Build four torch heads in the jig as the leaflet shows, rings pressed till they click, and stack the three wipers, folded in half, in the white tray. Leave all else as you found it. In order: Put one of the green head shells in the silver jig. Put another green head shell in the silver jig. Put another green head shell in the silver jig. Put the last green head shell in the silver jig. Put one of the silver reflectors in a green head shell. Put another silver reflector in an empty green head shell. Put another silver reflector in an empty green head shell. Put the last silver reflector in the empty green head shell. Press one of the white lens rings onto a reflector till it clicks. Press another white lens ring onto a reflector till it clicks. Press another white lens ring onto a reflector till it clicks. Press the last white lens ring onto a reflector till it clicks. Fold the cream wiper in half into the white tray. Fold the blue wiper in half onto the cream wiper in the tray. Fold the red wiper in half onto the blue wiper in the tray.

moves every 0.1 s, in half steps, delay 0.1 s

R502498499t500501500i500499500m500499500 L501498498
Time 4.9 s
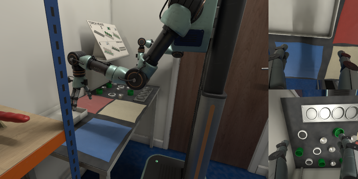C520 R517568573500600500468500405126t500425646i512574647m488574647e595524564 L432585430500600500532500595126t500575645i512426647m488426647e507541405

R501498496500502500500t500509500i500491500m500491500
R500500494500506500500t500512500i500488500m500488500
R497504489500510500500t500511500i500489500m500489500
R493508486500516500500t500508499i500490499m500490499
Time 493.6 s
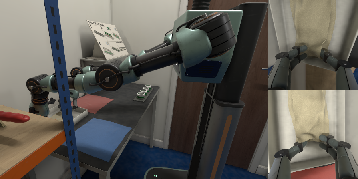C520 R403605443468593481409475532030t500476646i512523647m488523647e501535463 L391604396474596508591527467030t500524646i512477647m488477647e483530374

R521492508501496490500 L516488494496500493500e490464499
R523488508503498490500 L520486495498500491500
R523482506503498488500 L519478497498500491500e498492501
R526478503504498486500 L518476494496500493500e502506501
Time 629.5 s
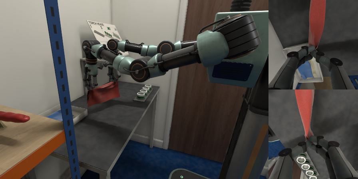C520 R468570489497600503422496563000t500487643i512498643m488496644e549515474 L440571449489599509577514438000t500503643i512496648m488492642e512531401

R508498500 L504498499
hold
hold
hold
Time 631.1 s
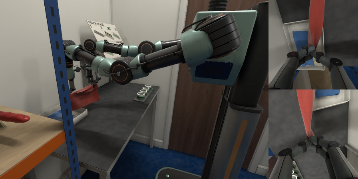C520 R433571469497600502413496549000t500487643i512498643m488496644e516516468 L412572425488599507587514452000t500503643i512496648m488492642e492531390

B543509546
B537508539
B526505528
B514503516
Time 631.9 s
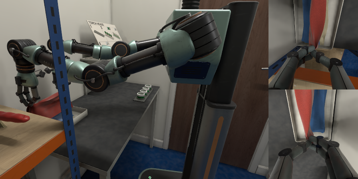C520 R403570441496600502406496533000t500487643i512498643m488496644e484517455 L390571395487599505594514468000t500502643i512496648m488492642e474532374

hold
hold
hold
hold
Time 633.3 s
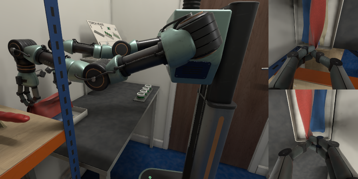C520 R403570442496600502406496533000t500487643i512498643m488496644e484517455 L389571395487599505594514468000t500502643i512496648m488492642e473531374

R496498507500500506500 L493500504501500504500
R489500511501500511500 L483502510502500507500
R482504514500500515500 L475502514501500511500
R477502517499500518500 L473504516501500513500
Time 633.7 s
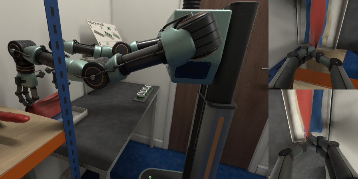C520 R400571443491600502406491533000t500487643i512498643m488496644e484518455 L386572397483598506593518468000t500502643i512496648m488492642e473530374

R475504516501500519500 L471506517501500513500
R473502517501500519500 L471504517503500513500
R475504516501500519500 L473504516503500513500
R480506513502502517500 L475508514501500511500
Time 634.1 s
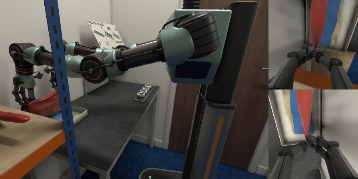C520 R393572447477597502408478533000t500487643i512497643m488496644e485522456 L379574400474596507591526468000t500502643i512496648m488492642e471525376

R485510510501502513500 L480512511502500509500
R490512508502500509500 L488516507502500509500
R497518503 L495520503502500507500
R502518501501500502500 L502518501503500505500
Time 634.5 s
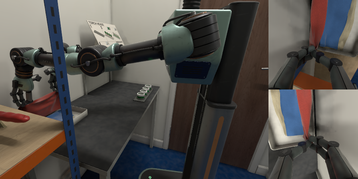C520 R389575449470595504411470533000t500487643i512497643m488496644e486525457 L374577402468595508589532468000t500502643i512496648m488492642e470519376

R504514501 L507516498501500504500
R506510500 L511516497
R509508498499500502500 L513512497501500502500
R509506498 L516512496501500502500
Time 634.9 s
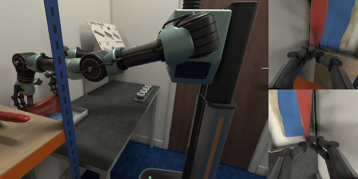C520 R389578449469595504411469534000t500487643i512497643m488496644e486526457 L374582402466594509588534468000t500502643i512496648m488492642e471524376

R509506498 L516512494
R508506500 L514510495499500502500
R508506500 L509510498
R504502501 L504510499501500502500
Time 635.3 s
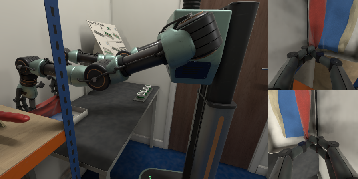C520 R390580448469595504411469534000t500487643i512497643m488496644e488529456 L376585402465593509588536469000t500502642i512496648m488492642e474531376

R501502502 L499510502
R499502502 L496508501
R501502502 L493504502499500502500
R501502502 L498508501
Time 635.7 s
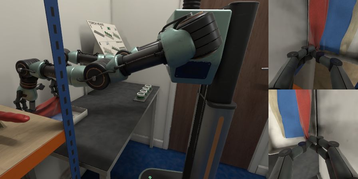C520 R389581448469595504411469534000t500487643i512497643m488496644e487529457 L375587402464593510588537469000t500502642i512496648m488492642e474531376

R504504501 L502506501
R508504500498500499500 L507508498
R513508499497500497500 L509506496500500500500
R515508498495498497500 L514508495499500498500
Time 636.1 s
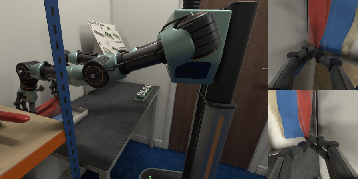C520 R390583448469595503411470534000t500487643i512497643m488496644e487529457 L375589402464593510587537469000t500502642i512497648m488492642e473529376

R515506498495498497500 L516508496499500496500
R517506498495500497500 L516508496499500496500
R519508497495500495500 L516504494499500496500
R520508495493498494500 L516504494500500494500
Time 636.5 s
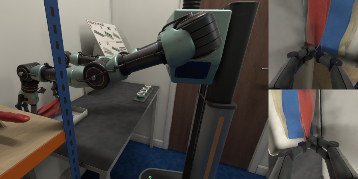C520 R392585448472596499410474535000t500487643i512497643m488496644e488531457 L377592402467594509588534468000t500502642i512497648m488492642e473530375

R520506495493498494500 L516504494500500494500
R519508497495500495500 L516504494500500494500
R521510497496500493500 L518506494500500494500
R522510496494498492500 L518506494500500494500
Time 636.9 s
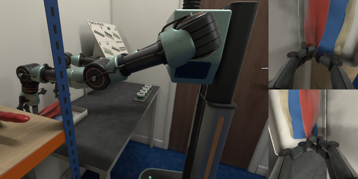C520 R396588446477597495409480535000t500487643i512497643m488496644e489533458 L379593400472596509590530468000t500502642i512497648m488492642e473531375

R520510495494498492500 L518506494497500495500
R519510497496498493500 L518506494497498495500
R519510497498500493500 L518506494500498494500
R516508496497500495500 L514504495499500496500
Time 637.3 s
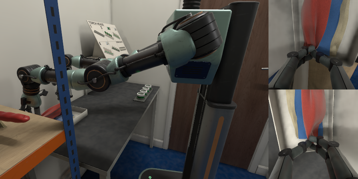C520 R400591445483598492407486534000t500487643i512497643m488496644e490534458 L382595400476597508592525469000t500502642i512497648m488492642e474532375

R511504497 L509502496
hold
hold
L504496499500500500500
